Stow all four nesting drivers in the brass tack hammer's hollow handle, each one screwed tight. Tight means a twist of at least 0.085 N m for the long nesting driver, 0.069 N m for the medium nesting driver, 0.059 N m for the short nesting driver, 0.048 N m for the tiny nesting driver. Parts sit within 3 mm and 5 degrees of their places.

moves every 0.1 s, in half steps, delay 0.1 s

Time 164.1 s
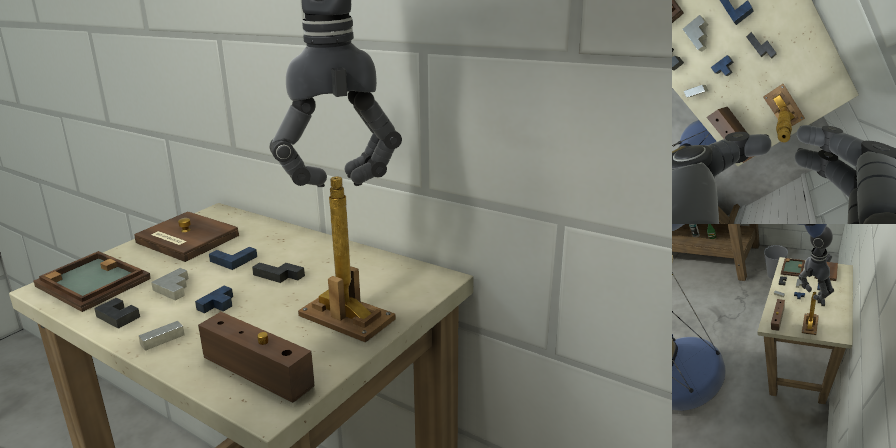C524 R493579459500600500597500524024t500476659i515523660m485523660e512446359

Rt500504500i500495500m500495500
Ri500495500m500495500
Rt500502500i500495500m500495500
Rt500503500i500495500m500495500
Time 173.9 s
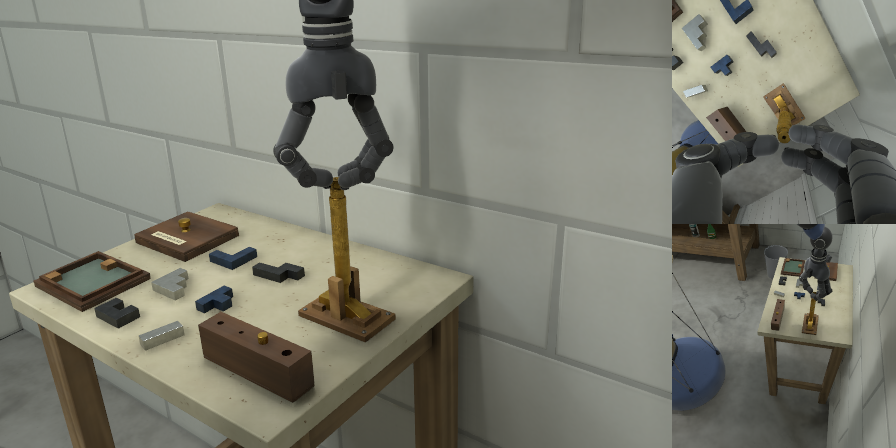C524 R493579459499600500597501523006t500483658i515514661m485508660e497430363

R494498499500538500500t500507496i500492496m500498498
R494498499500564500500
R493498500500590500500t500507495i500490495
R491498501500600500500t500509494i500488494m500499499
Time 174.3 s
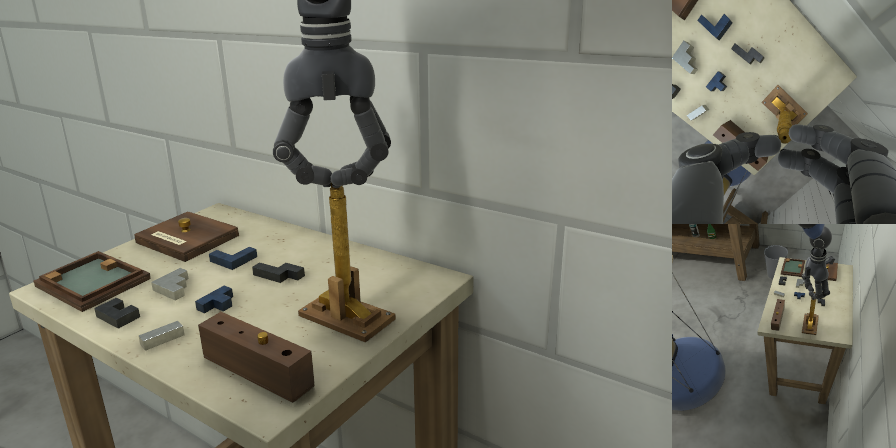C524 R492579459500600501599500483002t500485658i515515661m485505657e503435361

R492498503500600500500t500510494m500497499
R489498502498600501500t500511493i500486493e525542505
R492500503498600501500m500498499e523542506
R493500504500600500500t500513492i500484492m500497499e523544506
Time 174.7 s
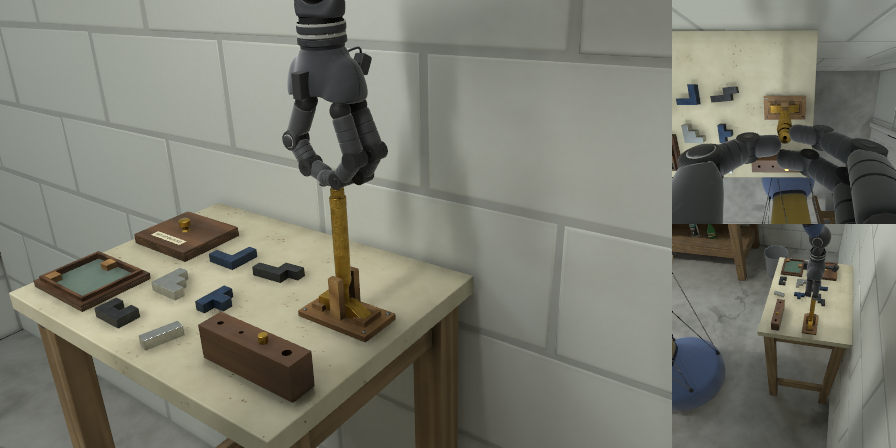C524 R491579460500600500558500418001t500485658i515515661m485502656e510443361

R496500505500600500500e522544507
R497500507500600500500
R497500507500598500500
R499500506500598500500
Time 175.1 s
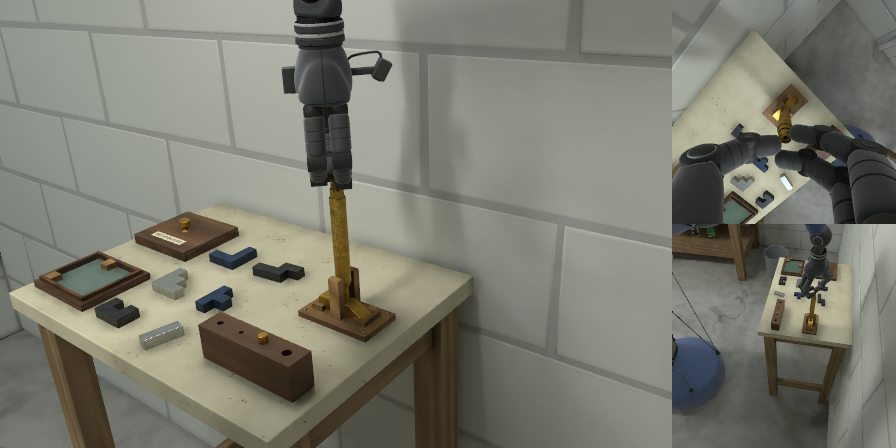C524 R491579461500600500484500401000t500486659i515516661m485500655e515451361

R499500506500598500500e516544506
R501500504500600500500
R501500504500600500500e512538507
R502500503500600500500
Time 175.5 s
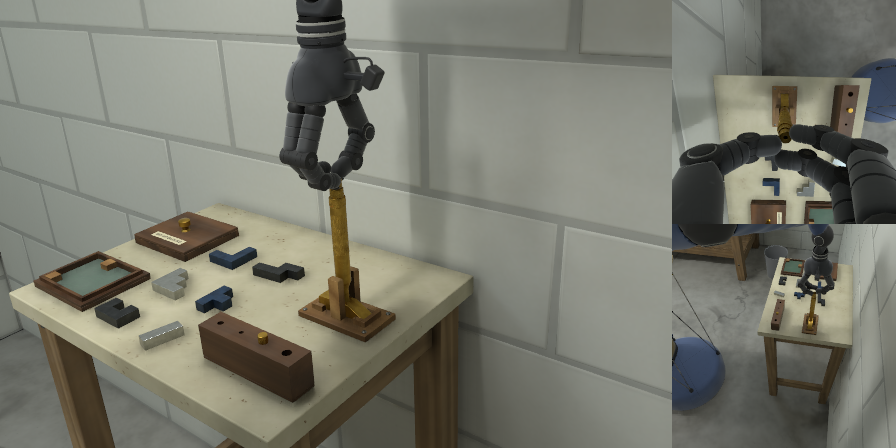C524 R492579462500600500420500440000t500486659i515516662m485500655e518459361

R501500502500598500500
R503500501500598500500e514538500
R503500501500598500500
R502500499500596500500e511534502
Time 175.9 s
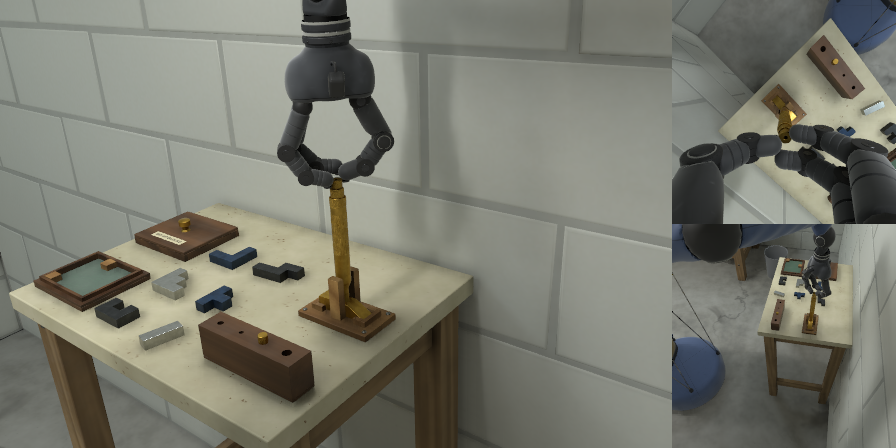C524 R493579463500600500401500513000t500486659i515516662m485500655e522467361

R501500497500596500500
R499500496500596500500
R499502496500594500500e509528499
R499502496500594500500
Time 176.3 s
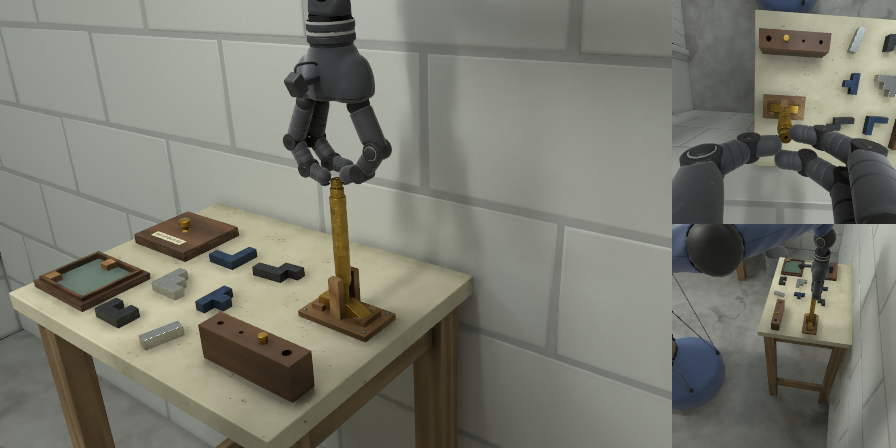C524 R494579462499600500436500577000t500486659i515516662m485500655e525473359

R499500496500596500500
R498500494499592498500
R497502495499588498500e504522502
R496502493500580500500e503506498
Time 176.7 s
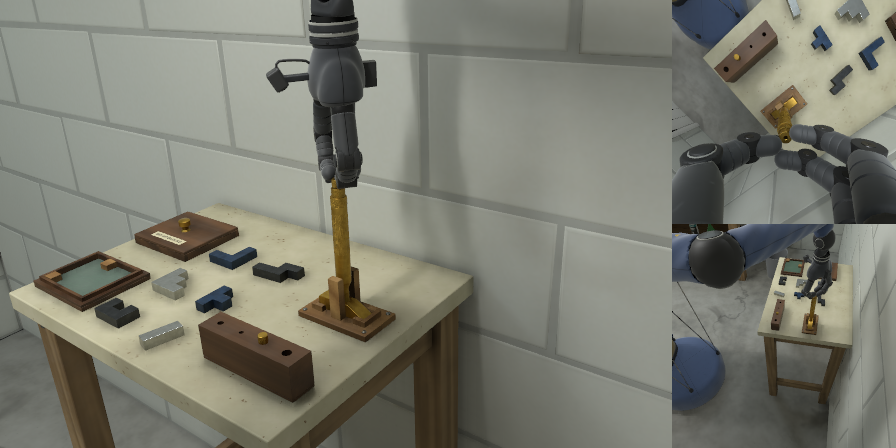C524 R494579461500600500503500600000t500486659i515516662m485500655e527478358

R495500496500550500500
R496500498500518500500
hold
hold
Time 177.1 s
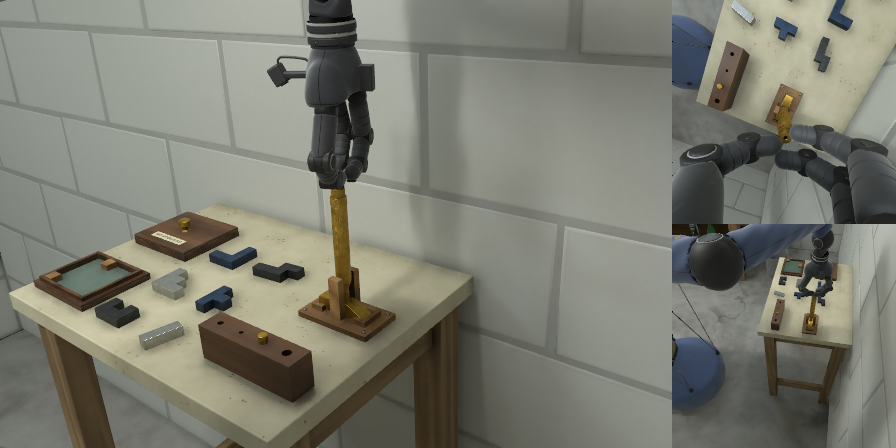C524 R494579460499600501534500594000t500486659i515516662m485500655e527478358

R497498499500500500500t500512493i500483490
hold
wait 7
R497498499500496500500t500506497i500491496e496498505
R497500499499484498500t500500499i500499500m500499500e489486509
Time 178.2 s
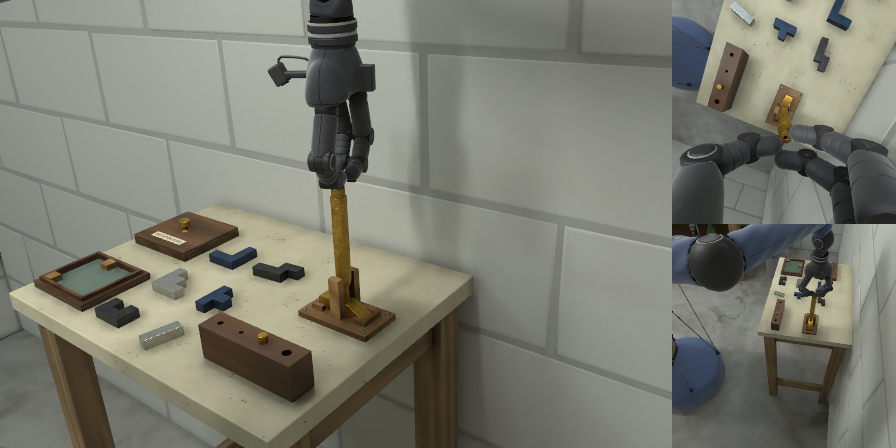C524 R494579461499600501534500594000t500486659i515516662m485500655e527477358

R498502501499452498500t500498500i500502500m500502500
R499500506500422500500t500497500i500503500m500503500e488484510
R497498507500408500500t500496500i500505500m500505500
R496496505500406500500t500492500i500507499m500514502
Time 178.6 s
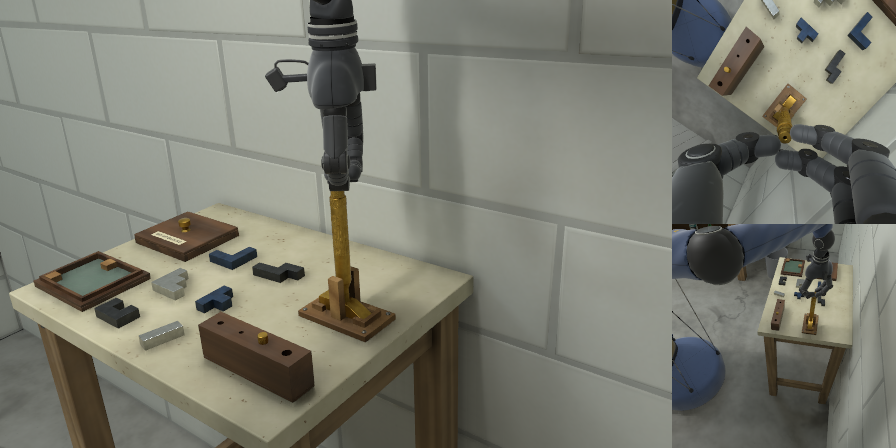C524 R495579461499600500491500600004t500483659i515518662m485502655e525472359

R493498504500404500500t500495500i500503499m500515503e485478510
R493496504502404499500t500498500i500500499m500512504e482472512
R493494504502402499500m500507503e482474512
R492496503500402500500e482476509
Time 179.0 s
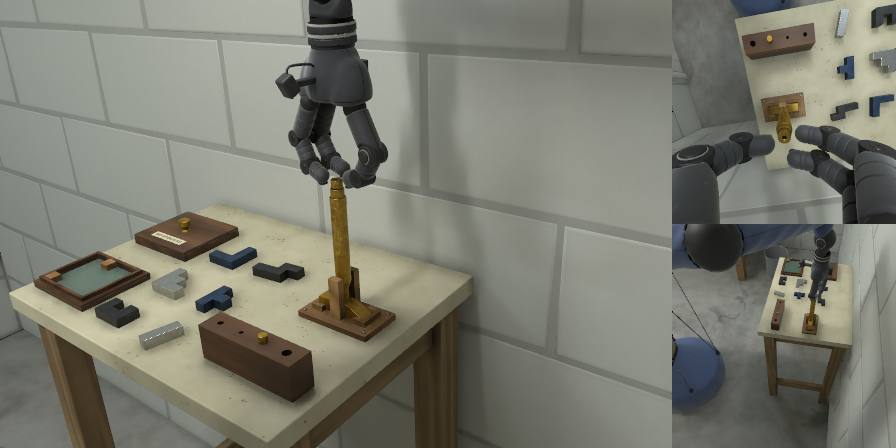C524 R494579462500600500425500567019t500478659i515521661m485517659e522466360

R491496501500402500500m500502501e482476509
R491498501502402499500e482474509
R491496501502402499500
R491496497500402500500
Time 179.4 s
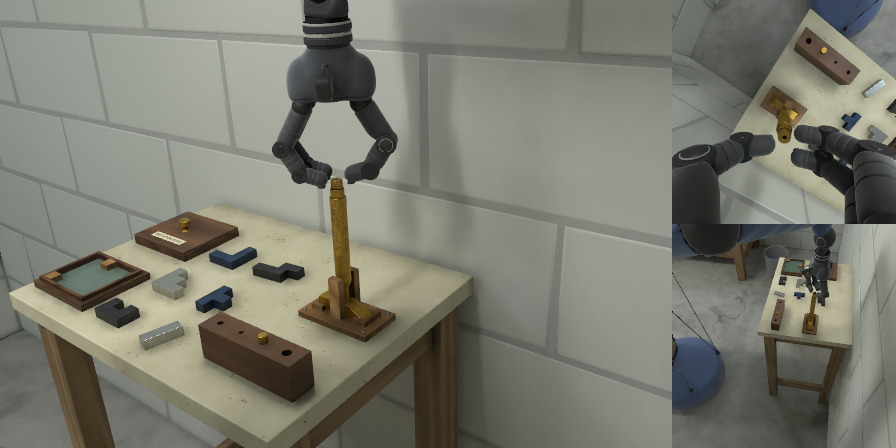C524 R493579463500600500400500506019t500478658i515521661m485519660e519460361

R491496497500402500500
R491498497502402499500e481468503
R492496495502400499500e476462504
R494496494500398500500e477468505
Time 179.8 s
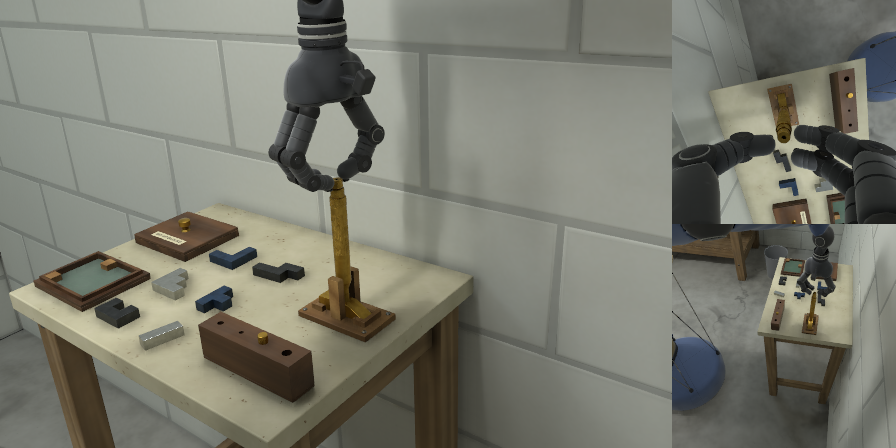C524 R491579462500600500431500428019t500478659i515521661m485519660e513450362

R494496494500398500500e477470505
R496498493502398499500e478468503
R497496492502398499500e476468504
R497496492500398500500e474470505
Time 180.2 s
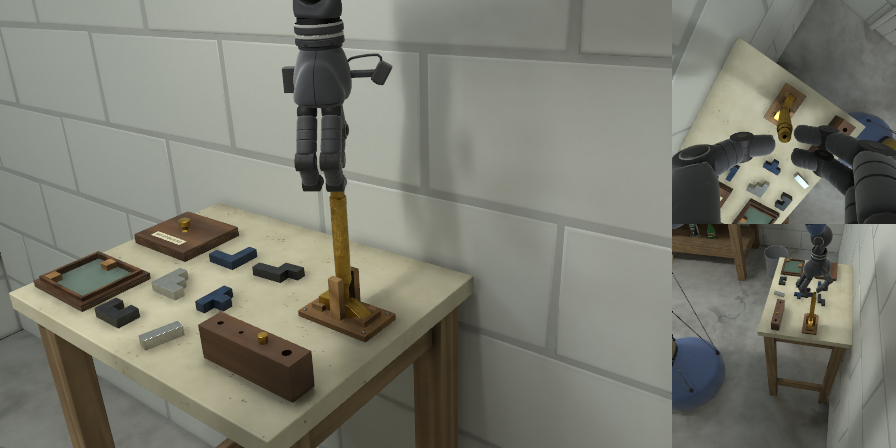C524 R491579461501600500503500400019t500478659i515521661m485519660e508442362

R498496494500398500500e473472506
R501496494502396499500
R501496494500396500500
R501496494500400500500e464472511
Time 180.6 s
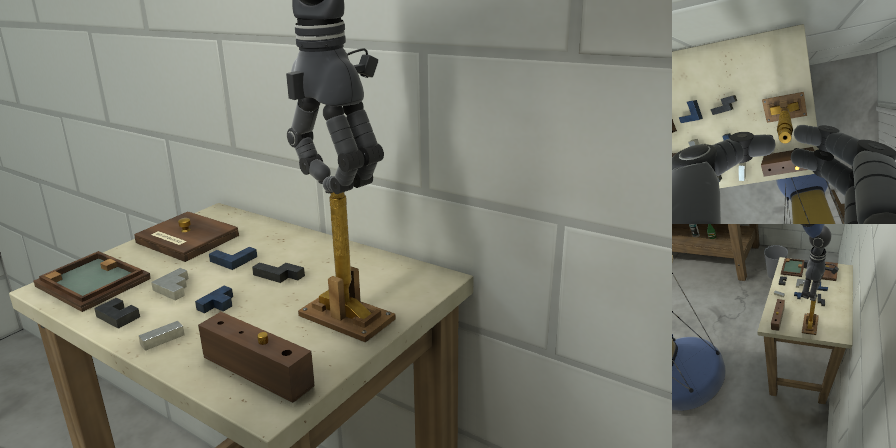C524 R491579460500600500574500433019t500478659i515521661m485519660e501434362

R502498496500404500500
R503496498500408500500
R504496499500410500500e490498507
R503496501502412499500e508510502
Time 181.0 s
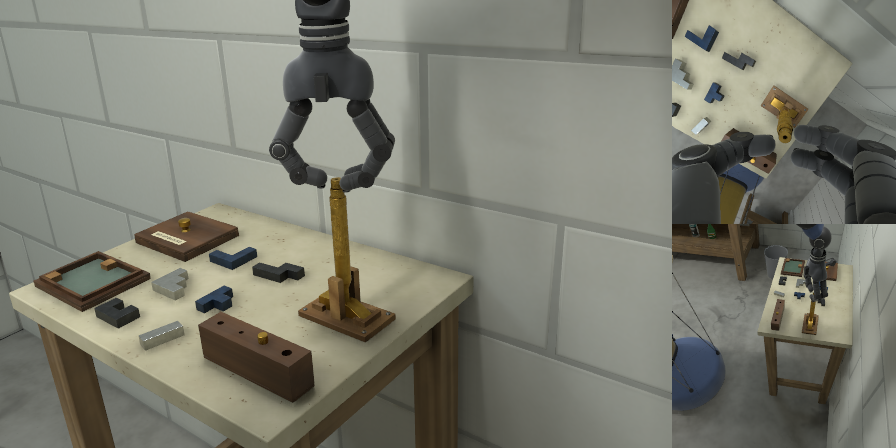C524 R492579459500600500600500501019t500478659i515521661m485519660e494428364

R504498499502426499500e508512502
R500498500500460500500
hold
hold
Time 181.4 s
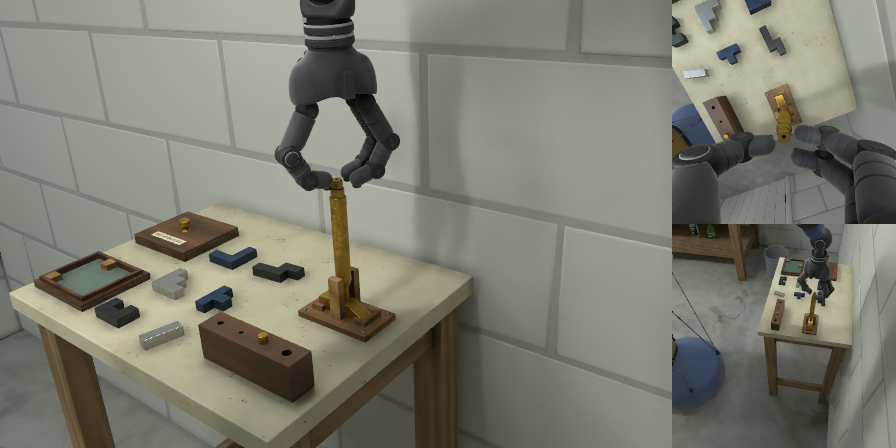C524 R493579459500600500590500543019t500478659i515521661m485519660e495429363

hold
Rt500505500i500494499m500495500
Re513514501
Rt500505500i500495500m500495500
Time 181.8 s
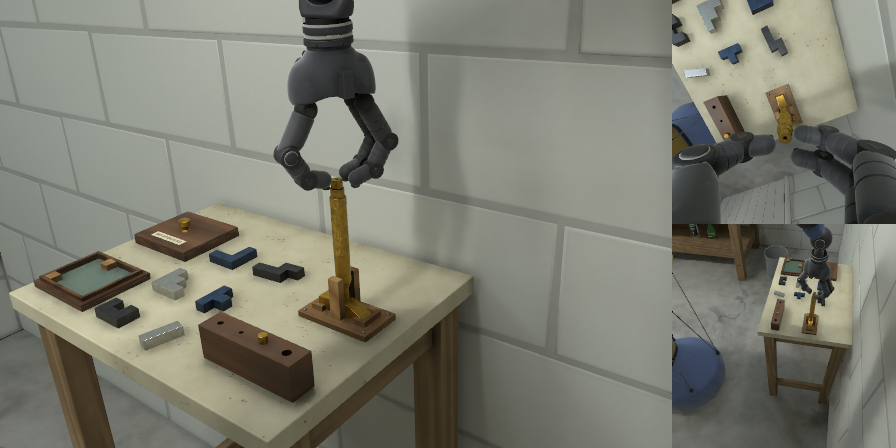C524 R493579459500600500590500543014t500481659i515518660m485517660e496429363

Rt500503500i500495500m500495500
Rt500503500i500495500m500495500
Rt500498500i500501500m500495500
Ri500501499m500495500
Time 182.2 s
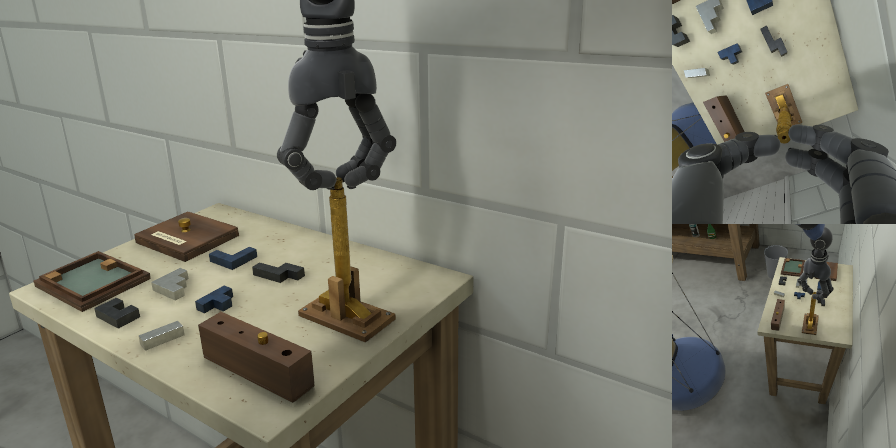C524 R493579459500600500590500543006t500484659i515514661m485511660e496430363

Rt500502499i500497499m500499500
Rt500508496i500493497m500497497
Rt500512493i500489495m500494495
R497498499500502500500t500513493i500488494m500493495
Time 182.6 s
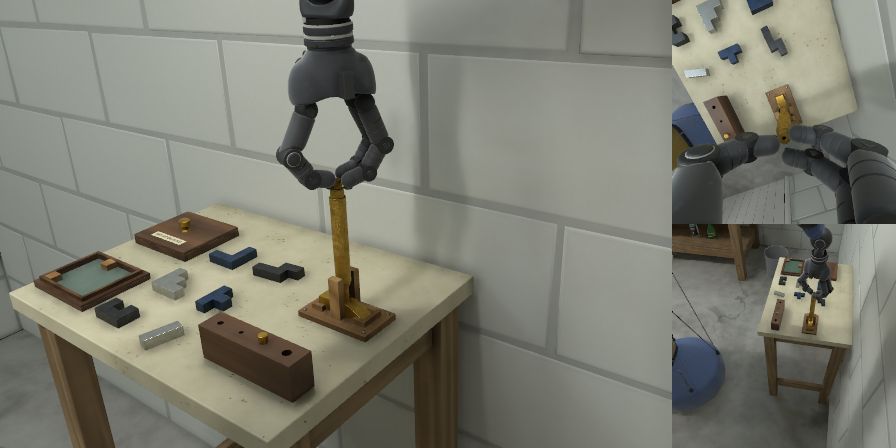C524 R493579459500600500590500543004t500484659i515515660m485508658e496430363

R497498499500506500500i500486493m500494497
R497498499500514500500t500513492
R496498498500526500500t500513492i500484493m500498500
R494498499500546500500
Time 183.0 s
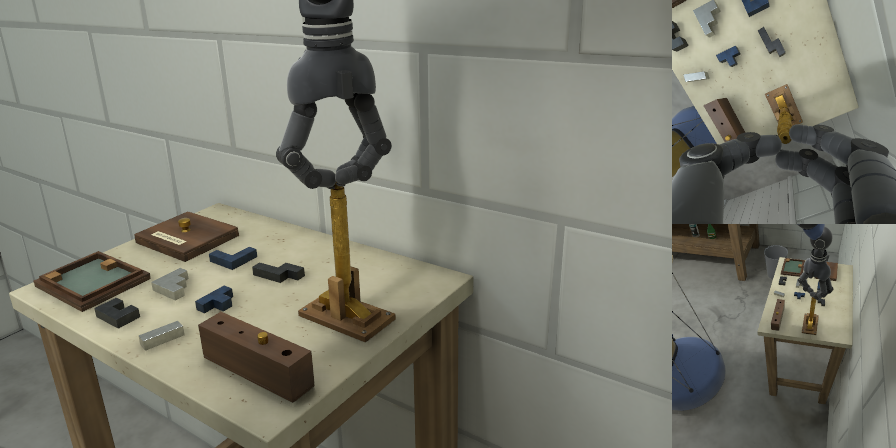C524 R493579460500600500593500538000t500486659i515515661m485501655e497430363

R494500499500576500500t500512493i500485493
R492500498498594501500t500513492i500484492
R490500499498600501500
R491500501500602500500t500514491i500483491m500498499
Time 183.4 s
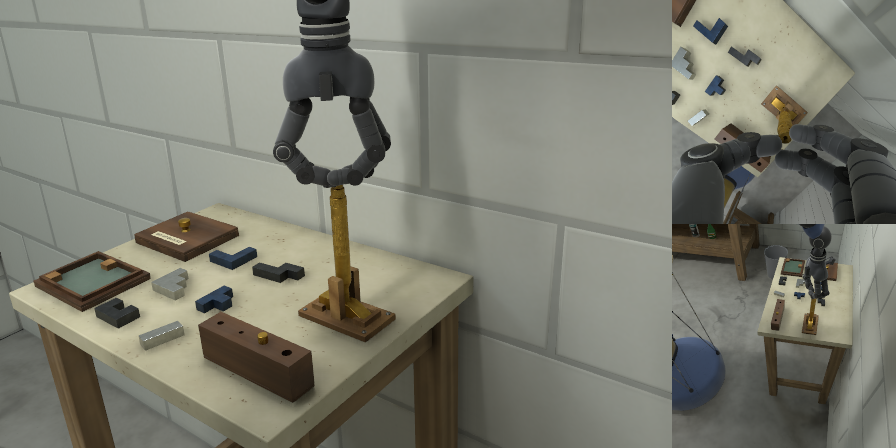C524 R492579460500600500597500476000t500486659i515516661m485501655e505438361

R492500503500602500500
R492502503500602500500
R493502504498602501500e523544506
R496500505498602501500e519542507
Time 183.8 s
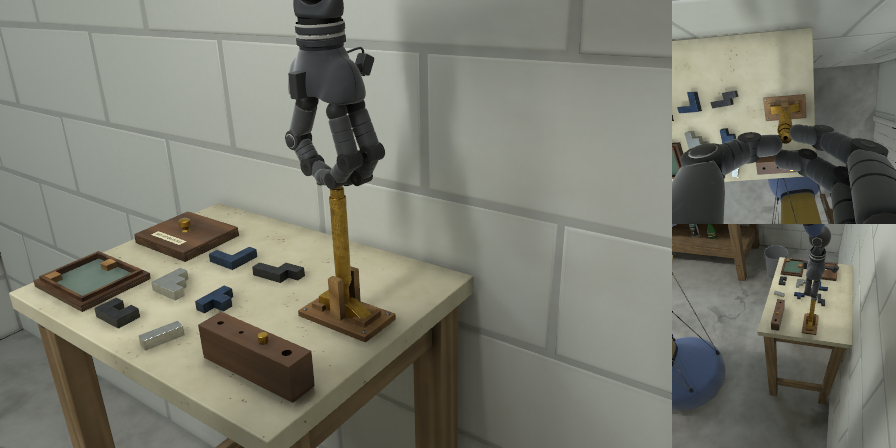C524 R491579460501600501551500414000t500486659i515516661m485500655e512446361

R496502505500600500500
R496502505500600500500
R497502507500602500500
R499502506500602500500e514542507
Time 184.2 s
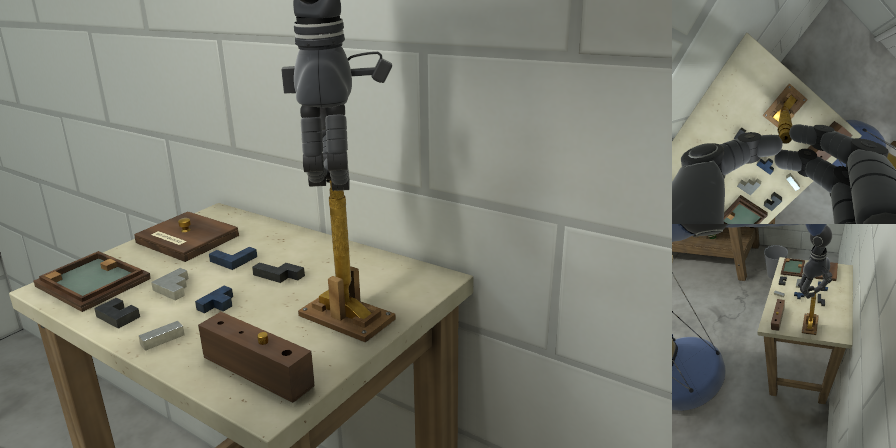C524 R491579462501600500475500403000t500486659i515516662m485500655e516455361

R498502504501600502500
R499502506500598500500
R501502504500596500500e510538508
R502502503500596500500
